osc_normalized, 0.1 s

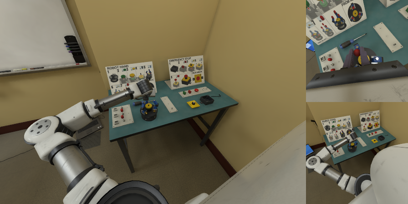R 766 -239 1036, 64 -28 -72, -41 -91 0, 19. Base. Head -26 41. Camera 246 -37 1455, 68 -33 -65, -44 -90 0

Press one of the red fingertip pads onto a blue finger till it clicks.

[0.015, -0.007, -0.001, 0.000, 0.000, 0.000, 1.00, 0.000, 0.000, 0.000, 0.000, 0.000]
